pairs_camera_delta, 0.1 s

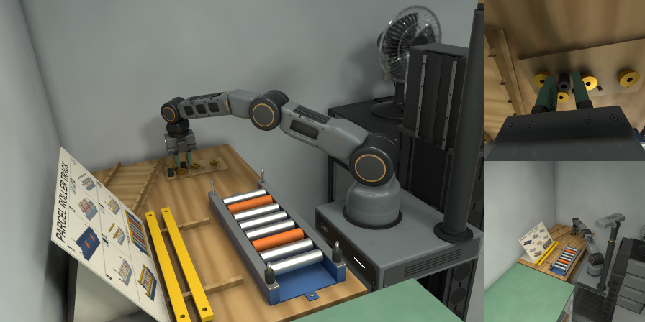R -202 1 1422, 7 88 47, 95 -20 23, 29. Base. Camera 616, -8 -91 -42

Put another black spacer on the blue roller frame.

position x=+0 y=+0 z=+0 grip=-29
